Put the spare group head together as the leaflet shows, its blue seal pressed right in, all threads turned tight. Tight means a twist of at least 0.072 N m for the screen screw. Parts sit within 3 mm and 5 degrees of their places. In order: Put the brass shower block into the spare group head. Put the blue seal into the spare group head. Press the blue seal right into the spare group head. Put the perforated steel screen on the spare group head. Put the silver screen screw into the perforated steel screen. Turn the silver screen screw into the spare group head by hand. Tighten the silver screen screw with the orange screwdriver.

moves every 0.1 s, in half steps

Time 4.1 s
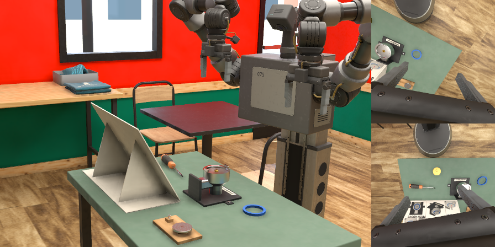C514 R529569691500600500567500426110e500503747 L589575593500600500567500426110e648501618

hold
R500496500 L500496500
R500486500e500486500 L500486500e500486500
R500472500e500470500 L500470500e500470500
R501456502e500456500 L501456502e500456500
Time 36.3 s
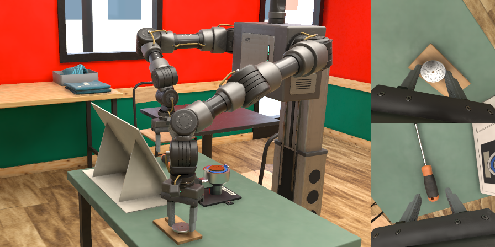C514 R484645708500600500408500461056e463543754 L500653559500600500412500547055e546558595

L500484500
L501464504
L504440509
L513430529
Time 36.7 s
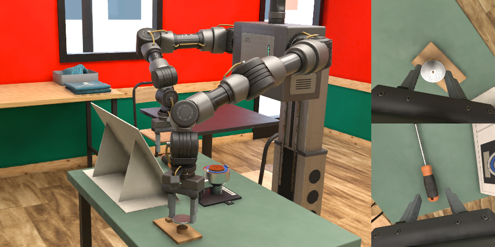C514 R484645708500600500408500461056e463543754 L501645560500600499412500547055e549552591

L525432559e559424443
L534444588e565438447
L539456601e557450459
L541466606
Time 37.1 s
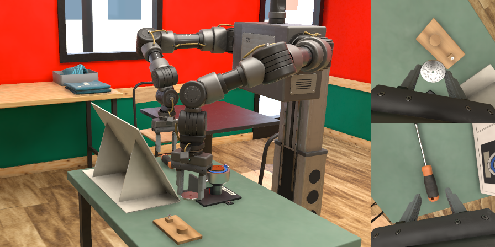C514 R484645708500600500408500461056e462543754 L507635576499600499412500547055e561539581

L542470608
L542474608
L542480608
L544488609
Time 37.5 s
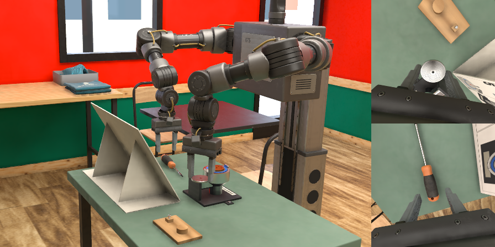C514 R484645708500600500408500461056e463543754 L515630597499600499412500547055e567536578

L543494612
L543502612
L543506612
L540506604e462506523
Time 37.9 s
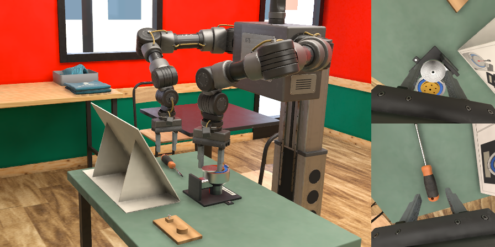C514 R484645708500600500408500461056e462543754 L523630618499600499412500547055e564537579

L535506591e460500524
L528504573e466504522
L521504548e476504516
L511502528e485504510
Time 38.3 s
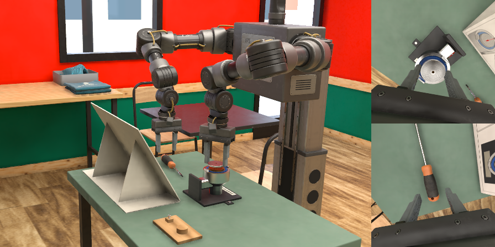C514 R484645708500600500408500461056e462543754 L528631631500600500412500547055e557538584

L504500511
hold
hold
L501508502
L503516503
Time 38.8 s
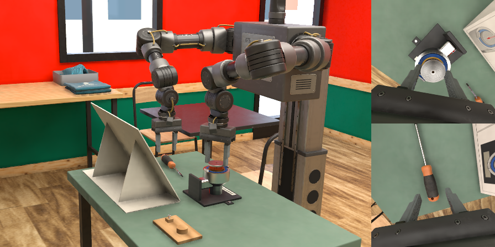C514 R484645708500600500408500461056e462543754 L529631632500600500412500547055e556538584

L503520503
L502518499
L500518500
L500516500
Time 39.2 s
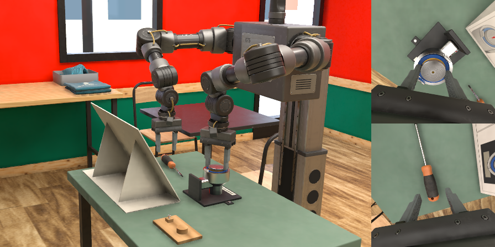C514 R484645708500600500408500461056e462543754 L529634632500600500412500547055e556540585

hold
L500514500
hold
hold
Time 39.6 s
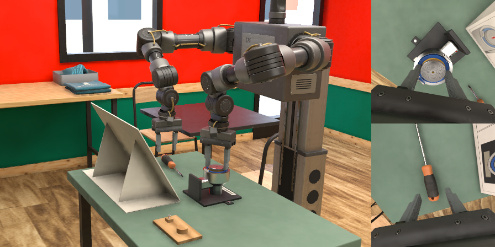C514 R484645708500600500408500461056e463543754 L529635632500600500412500547055e556541585

hold
L500506500
L500500500
L500492500
L500486500
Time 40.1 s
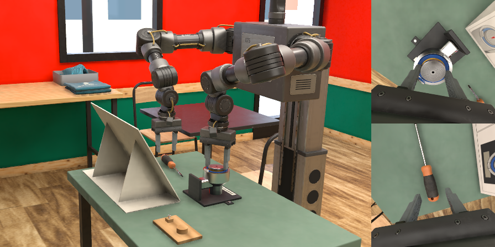C514 R484645707500600500408500461056e463543754 L529634632500600500412500547055e556540585

hold
L503494501
hold
hold
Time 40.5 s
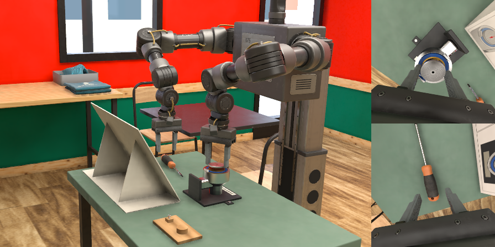C514 R484645708500600500408500461056e463543754 L529633632500600500412500547055e556539584

hold
hold
L501504502
L499508503
L499512503
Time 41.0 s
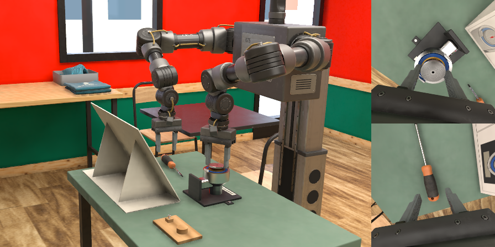C514 R484645708500600500408500461056e463543754 L529633633500600500412500547055e556540585

L500512500
L500512500
L499512498
L499514498
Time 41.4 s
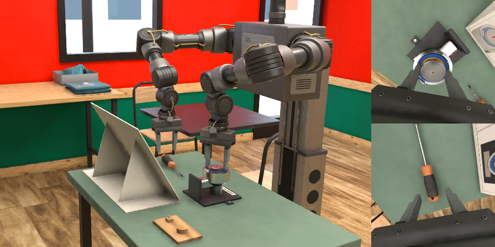C514 R484645708500600500408500461056e462543754 L529634633500600500412500547055e555541585

hold
hold
L499504498
L499498498
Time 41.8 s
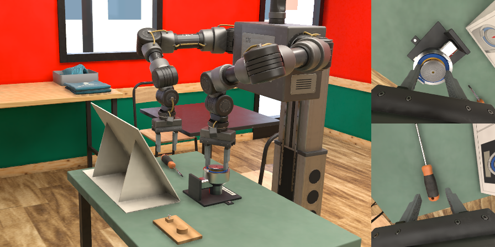C514 R484645708500600500408500461056e463543754 L529635633500600500412500547055e555541585

L499490498
L500484500
L503486501
hold
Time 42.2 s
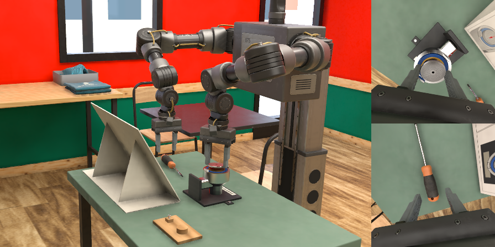C514 R484645708500600500408500461056e462543754 L529633633500600500412500547055e556539584

hold
hold
hold
hold
